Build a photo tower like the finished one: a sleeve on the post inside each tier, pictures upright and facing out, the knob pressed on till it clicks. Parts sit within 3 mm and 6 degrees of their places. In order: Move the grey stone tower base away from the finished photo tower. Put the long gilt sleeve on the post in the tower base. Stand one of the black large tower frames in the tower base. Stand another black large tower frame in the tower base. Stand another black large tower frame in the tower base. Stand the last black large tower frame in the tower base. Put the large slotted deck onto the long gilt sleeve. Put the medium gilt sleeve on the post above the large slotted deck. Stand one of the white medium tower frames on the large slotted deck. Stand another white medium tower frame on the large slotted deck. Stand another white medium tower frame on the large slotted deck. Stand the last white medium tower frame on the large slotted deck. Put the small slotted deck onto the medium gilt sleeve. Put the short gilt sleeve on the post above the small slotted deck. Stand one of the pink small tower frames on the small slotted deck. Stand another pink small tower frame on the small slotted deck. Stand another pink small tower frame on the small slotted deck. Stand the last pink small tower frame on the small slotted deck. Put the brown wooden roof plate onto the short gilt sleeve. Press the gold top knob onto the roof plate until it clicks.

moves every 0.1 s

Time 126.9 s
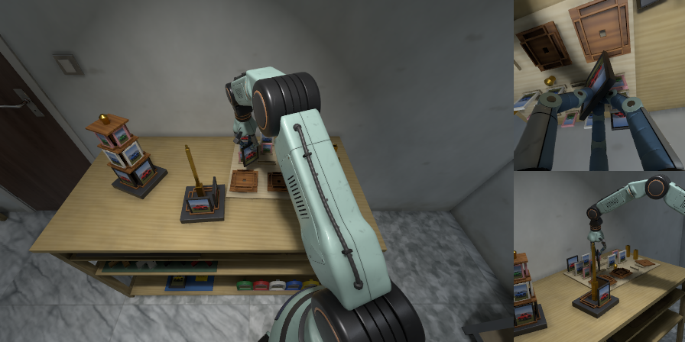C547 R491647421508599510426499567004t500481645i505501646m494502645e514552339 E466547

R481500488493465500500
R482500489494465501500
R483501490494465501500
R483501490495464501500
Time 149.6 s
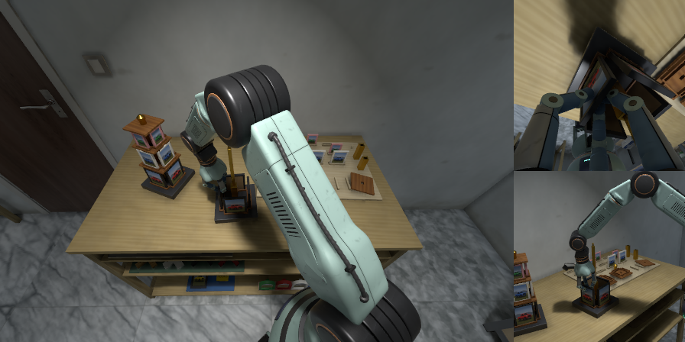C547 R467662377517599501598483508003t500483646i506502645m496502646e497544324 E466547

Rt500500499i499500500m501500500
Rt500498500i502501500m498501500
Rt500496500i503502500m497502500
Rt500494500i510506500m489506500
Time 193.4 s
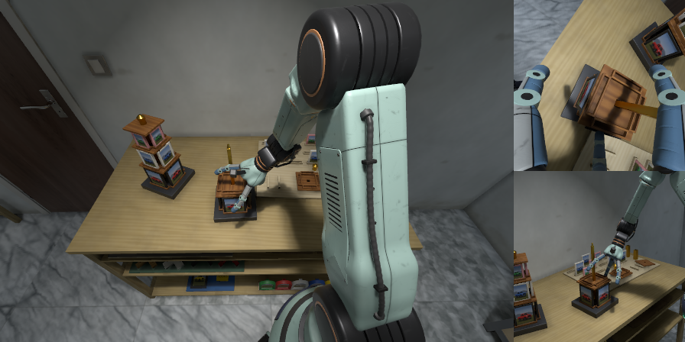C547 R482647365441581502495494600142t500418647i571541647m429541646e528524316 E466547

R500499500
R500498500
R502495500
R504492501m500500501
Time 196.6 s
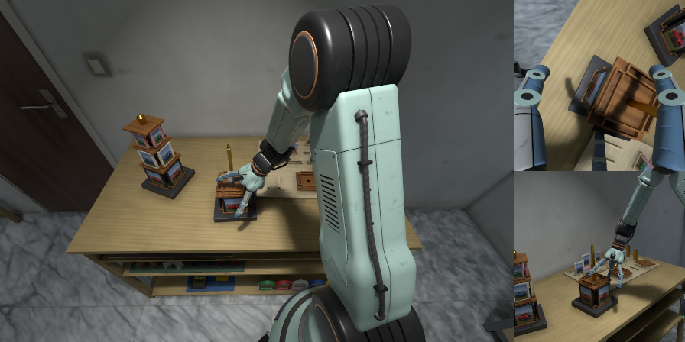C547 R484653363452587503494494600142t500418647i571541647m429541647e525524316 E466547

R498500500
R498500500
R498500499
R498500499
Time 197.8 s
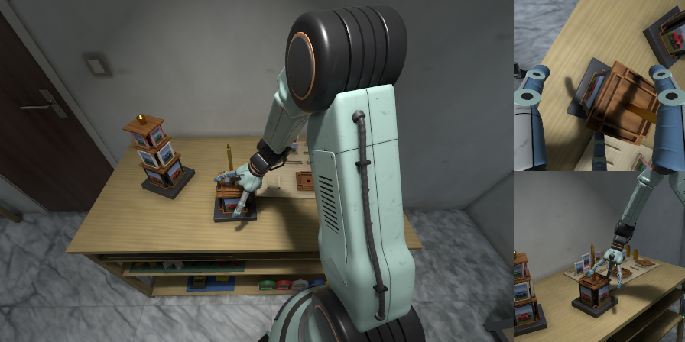C547 R482653363452587503494494600142t500418647i571541647m429541647e525525316 E466547

hold
hold
hold
hold
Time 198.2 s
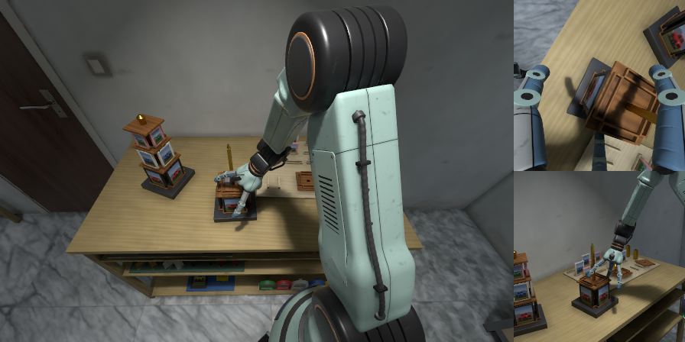C547 R482653363452587503494494600142t500418647i571541647m429541647e525525316 E466547

hold
hold
hold
R508497500
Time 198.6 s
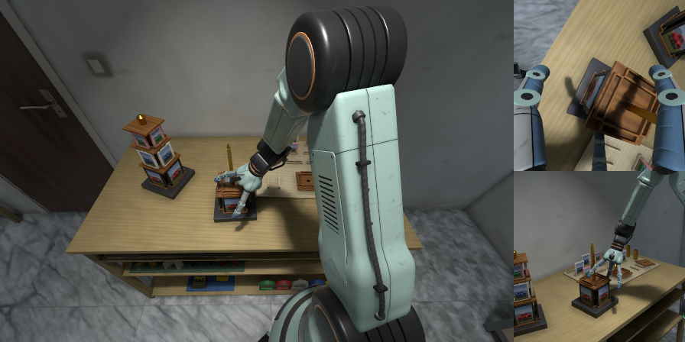C547 R483653363452587502494494600142t500418647i571541647m429541647e525525316 E466547

R517495500
R530494496
R542494493500500499500t500506500i495497500m505497500
R554492500t500512500i489494500m511494500
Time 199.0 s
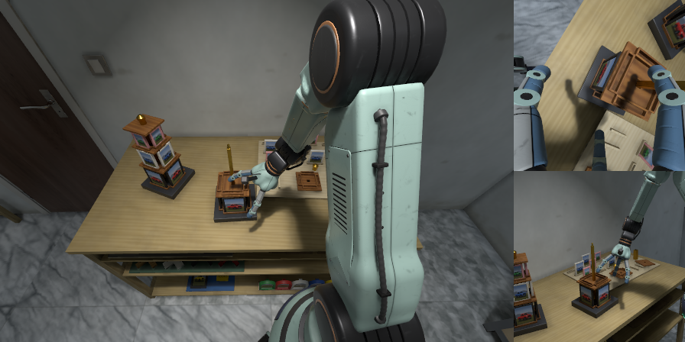C547 R497650361452588503494494600142t500421647i568539647m432540647e531522313 E466547

R561493509501500498500t500512500
R562494520501501497500t500509499i491495499m508495499
R560495527501501495500t500506499i491495499m508495499
R558496531502502494500t500505500i490495500m509494500
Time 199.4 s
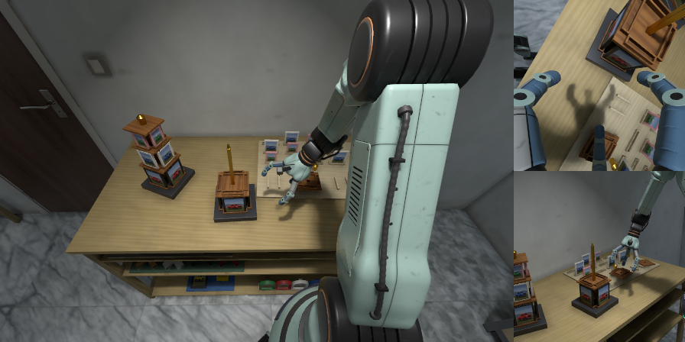C547 R524647371456589505495492600114t500434646i556532646m444533647e542522314 E466547

R556496534504503492500t500505500i490494500m510494500
R555496536505503490500t500507500i489494500m510494500
R555496538505503489500t500508500i490494500m510494500
R554498539506504489500t500508500i490494500m510494500
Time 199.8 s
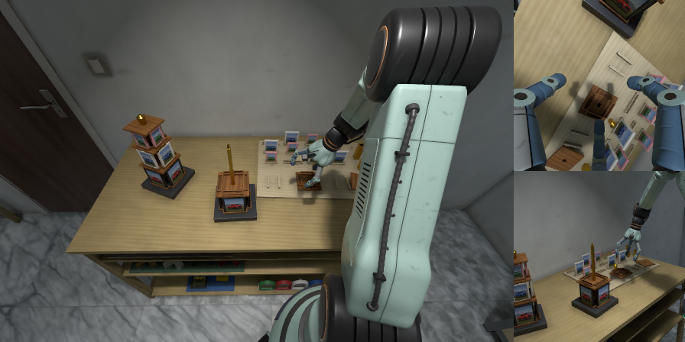C547 R548646386468594513498486599091t500442646i544525647m455526647e549525319 E466547

R553499540507505488500t500508500i490494500m510494500
R553499540507505487500t500508500i490494500m510494500
R553499541507504487500t500509500i490494500m510494500
R552501540507504489500t500511500i490494500m511494500
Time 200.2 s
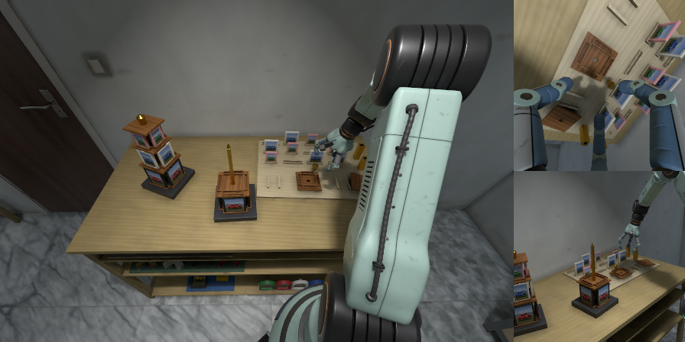C547 R572646404486596523501476597067t500452646i532519647m467519647e556530324 E466547

R553502542507504490500t500512500i490494500m511494500
R552504541506503492500t500512500i495498500m505497500
R553505541505503493500t500512500i496498500m505497500
R552506540504502494500i499500500m501499500
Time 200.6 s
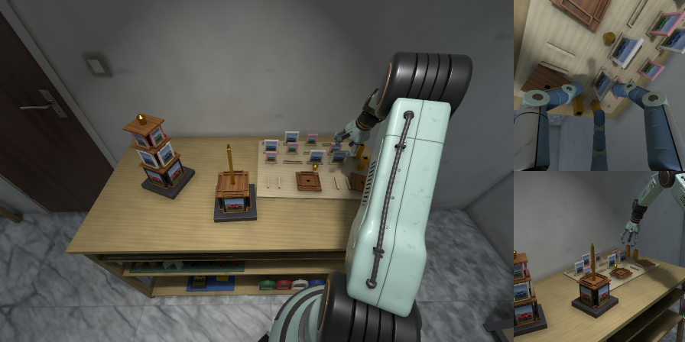C547 R595647421497595531502470595045t500467647i525515647m475515647e565541333 E466547

R552508541503502495500t500502499i493496498m507496498
R552511541t500504500i499499500m501500500
R549513539t500503499i496497498m505498498
R543515534502500499500t500508498i493495497m508495497
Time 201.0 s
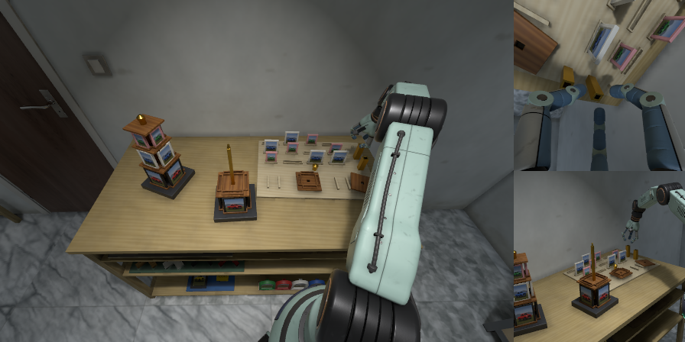C547 R617652438500595532502468595036t500471646i521512646m479513646e577563343 E466547

R534517527t500500501i500500501m500499500
R523519518t500503499i496498499m504498499
R511519510t500499501i506504502m494504502
R504513505t500500501
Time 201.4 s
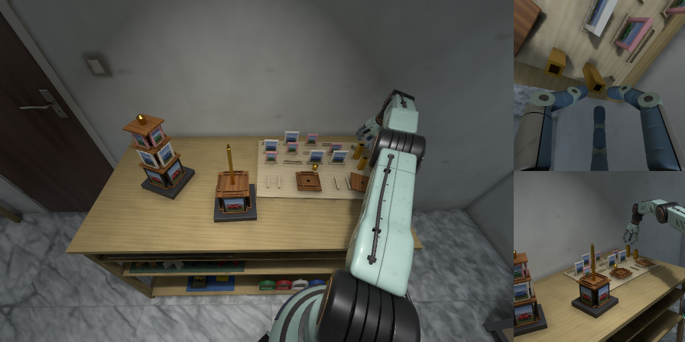C547 R625660444500595533502467595033t500473646i520512645m480512645e584588347 E466547

R501506502
hold
hold
hold
R500505498498500500500t500501499i499499500m500499500
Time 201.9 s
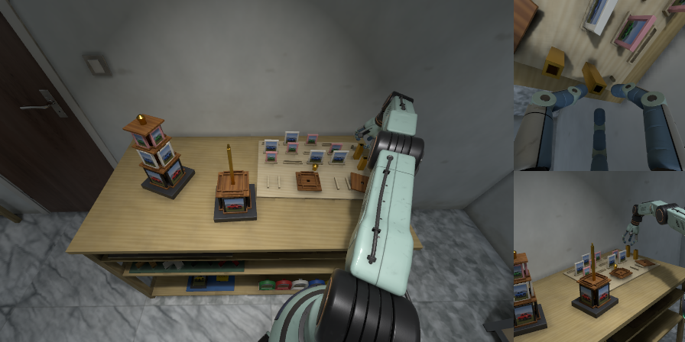C547 R625660445501594533502467594039t500472647i524514646m477514646e585590348 E466547

R500511497497500500500
R500517498t500501500
R500520499
R500518499
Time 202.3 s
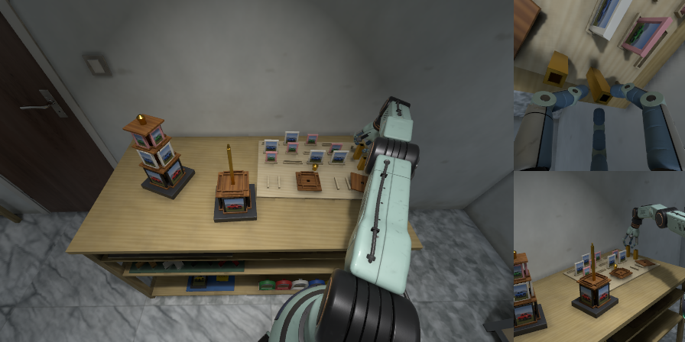C547 R626667444501595531502469595037t500474647i523513646m477513646e585596348 E466547

R500514500
R500507500
R500503500
hold
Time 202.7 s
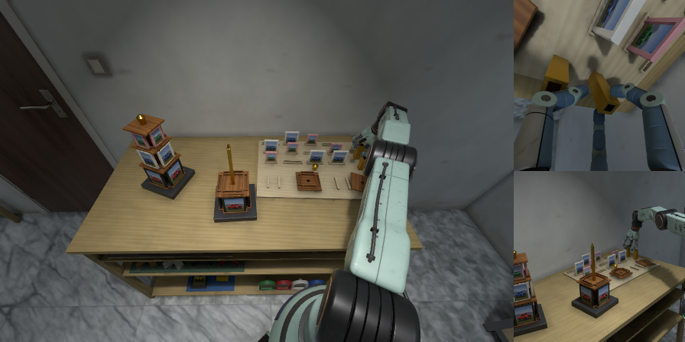C547 R625671443501595531502469595037t500474647i523513646m477513646e585598348 E466547

Rt500505500i496498500m504498500
hold
Rt500505500
Rt500505500i496498500m504498500
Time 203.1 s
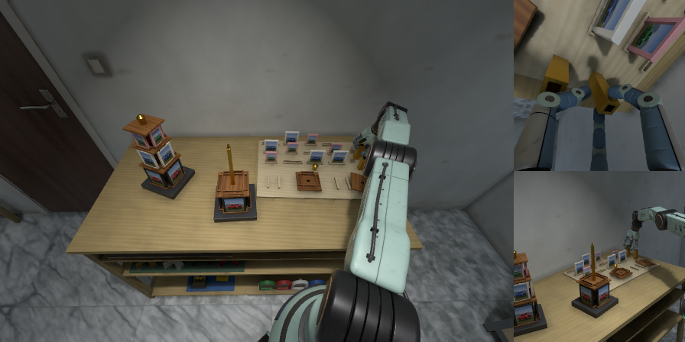C547 R626671443501595531502469595029t500478647i520511646m480511646e585598348 E466547

Rt500505500i496498500m504498500
Rt500505500
Rt500505500i501501500m499501500
Rt500505500m499501500
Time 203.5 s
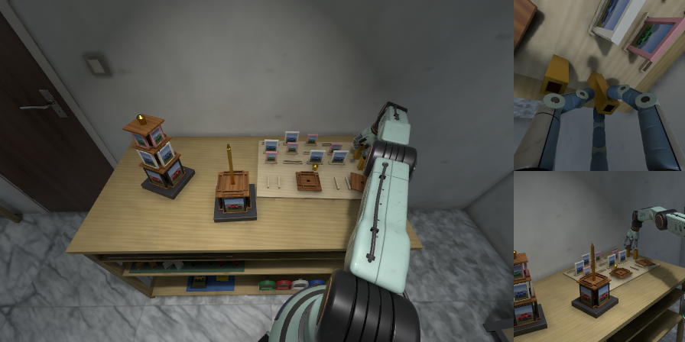C547 R626671443501595531502469595023t500484647i519510647m481510647e585598348 E466547

Rt500505500
Rt500505500
Rt500505500
Rt500505500
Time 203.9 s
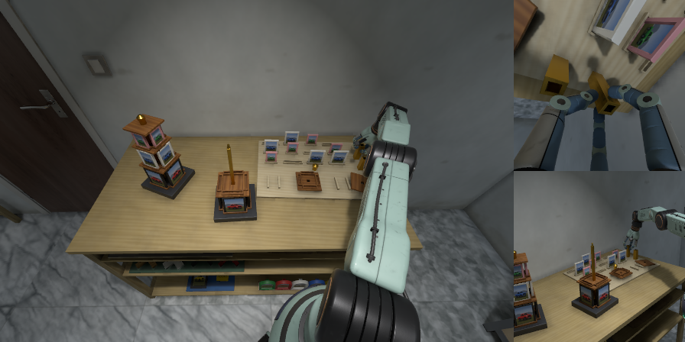C547 R626671443501595531502469595021t500490647i520511647m480511647e585598348 E466547

Rt500505500
Rt500503498i496497498m505498498
Rt500508495i487493495m513493495
Rt500502500i496498500m505498500
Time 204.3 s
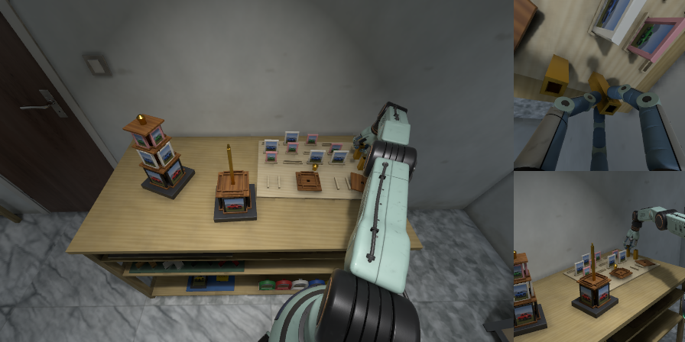C547 R626671443501595531502469595015t500495646i518510646m482510646e585598348 E466547

Rt500505499i494498498m505497498
Rt500510495i487494493m513493493
Rt500515490i480489488m520489488
hold
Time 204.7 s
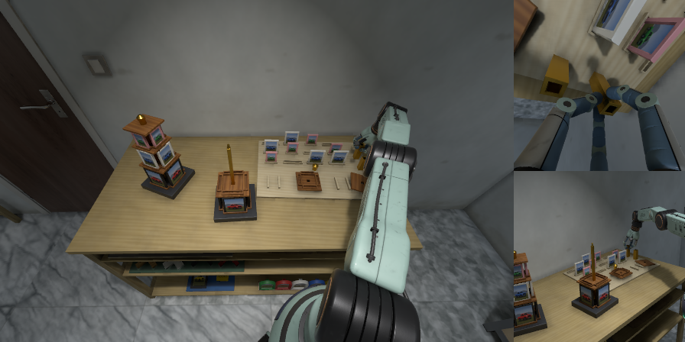C547 R626671443501595531502469595012t500497645i517510646m483509646e585598348 E466547

Rt500512492m519491489
Rt500511493
hold
Ri481491490
R500499500
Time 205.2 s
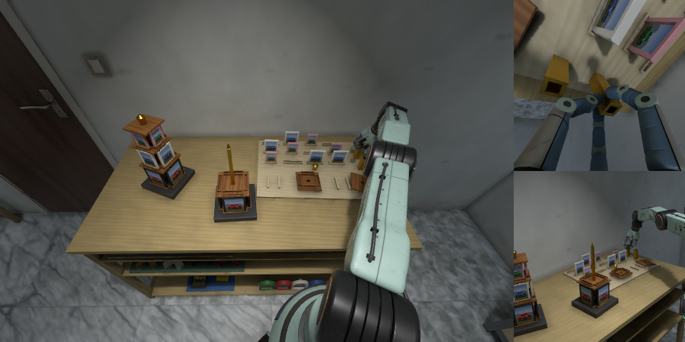C547 R626671443501595531502469595011t500498644i517509646m483508645e585598348 E466547

R500497500
R500495500
R500490500t500510494m520492490
R500486500
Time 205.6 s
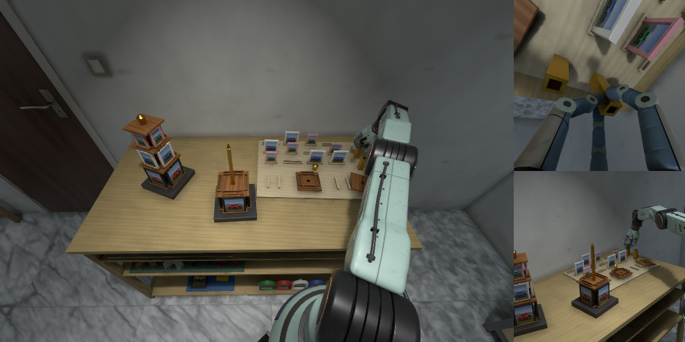C547 R625669443501595531502469595011t500498644i517509646m483508646e585596348 E466547

R500484500
R500486500499500500500i480492489m520492489
R500490500
R500495500
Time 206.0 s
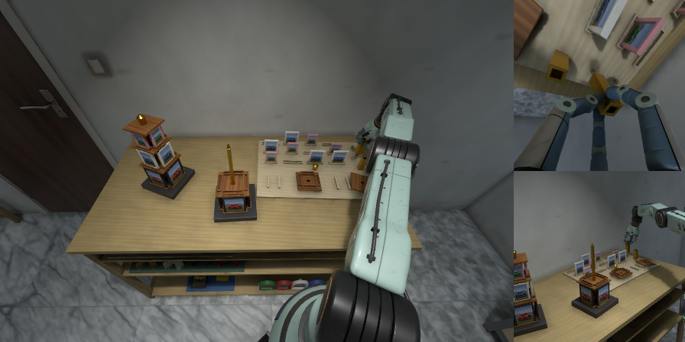C547 R626663443501595530502470595011t500498644i517509645m483509646e585595348 E466547

hold
hold
hold
R498492499
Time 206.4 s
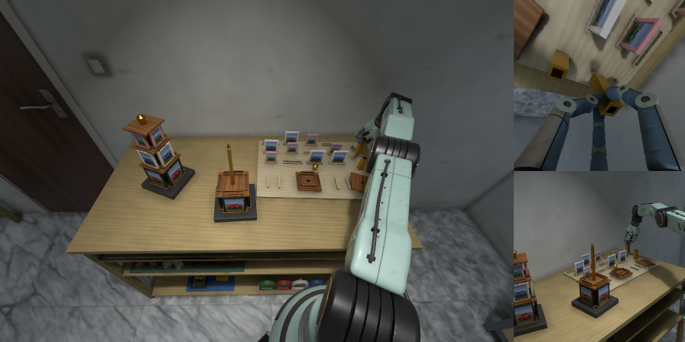C547 R625662443501595530502470595011t500498644i517509645m483509646e585594348 E466547

R494483499
R482474496500499500500
R470471492500498500500m521493489
R458467489499495499500
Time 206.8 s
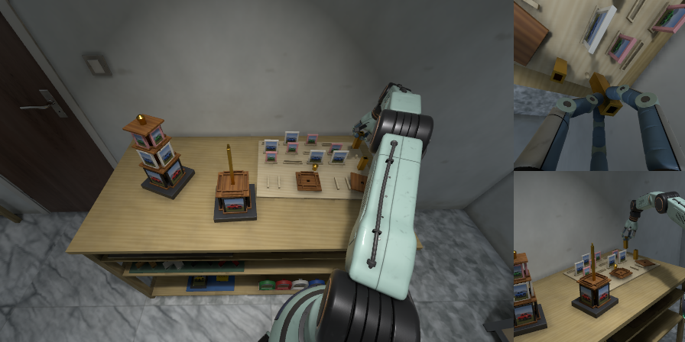C547 R616651441500595530499470595011t500498644i517509645m483509646e580575346 E466547

R450466486498492499500
R444466485497489499500
R444469484496487499500t500509495i479493489
R444470483496483499500
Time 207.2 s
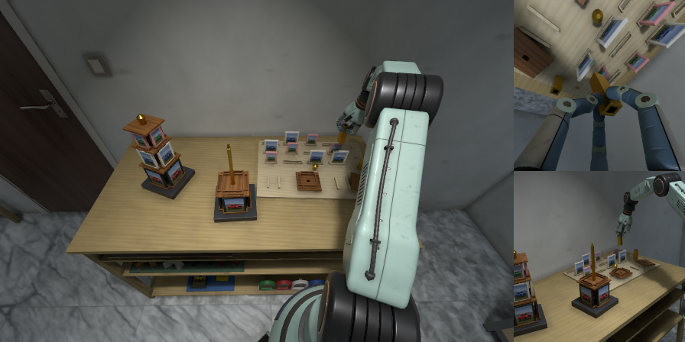C547 R592636434498596527482473595011t500498644i517509645m483509646e566552341 E466547

R443471482496478499500
R443472481496474499500
R444474480495472499500
R444474479496468500500
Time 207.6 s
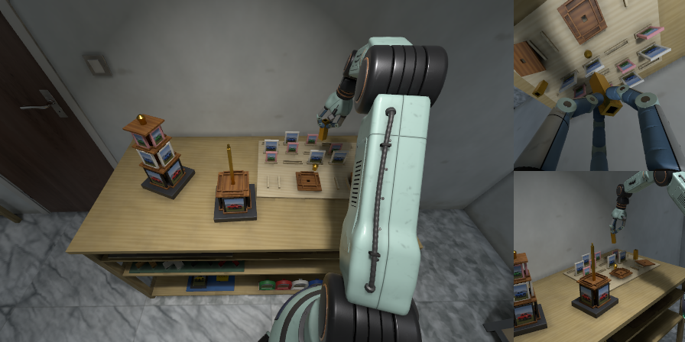C547 R567624426491598519446479582011t500498645i517509645m483509646e555538333 E466547

R443474478497466501500
R443474477497465502500
R443474476498465502500
R445475475499467503500i478493488m522493488
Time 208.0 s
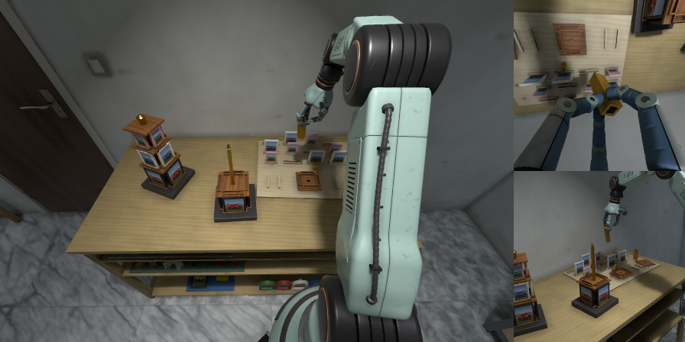C547 R543613415481598510413479545011t500498645i517509645m483509646e546530326 E466547

R445475474500469504500
R446475474500473504500
R446474473500477504500
R447474472500481504500
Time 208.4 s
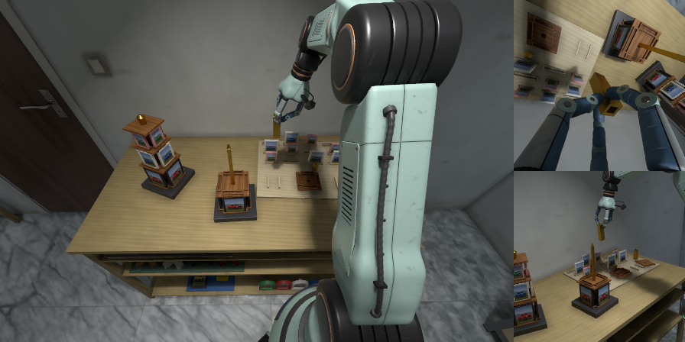C547 R519601402474597502404474510011t500498645i517509645m483509646e538524317 E466547

R447474472500485503500t500508495m522494488
R448473472501488503500
R448474471500491503500
R454479474500494502500
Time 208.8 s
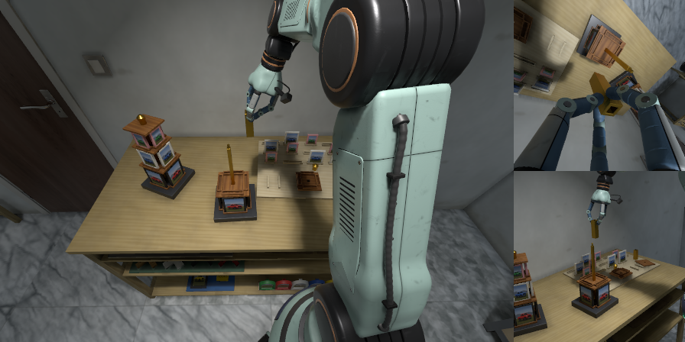C547 R499592391471596499404471495011t500499644i517509645m483509646e532518307 E466547

R460485478
R469494484
R477500488t500507496
R487502494
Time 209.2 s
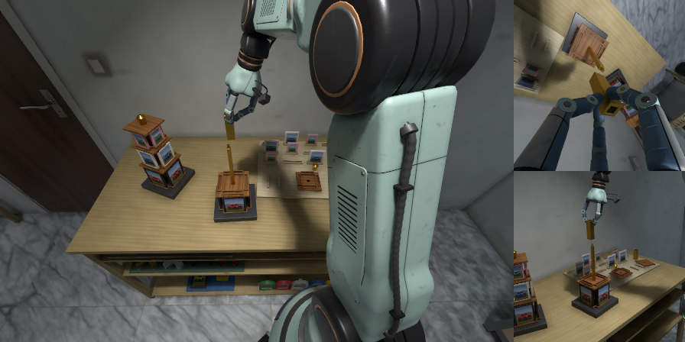C547 R485588383471596498405471493011t500498644i517509645m483509646e529516302 E466547

R495501498
R499501500
Ri478494488
hold
Rt500506496
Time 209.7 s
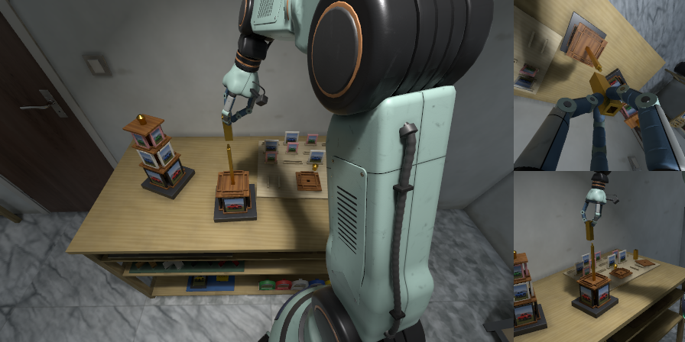C547 R483588383470595498405470493011t500498645i517510645m483509646e528516302 E466547

R500500499
R500501494499500501500
R499503490t500506497
R499506491499500501500
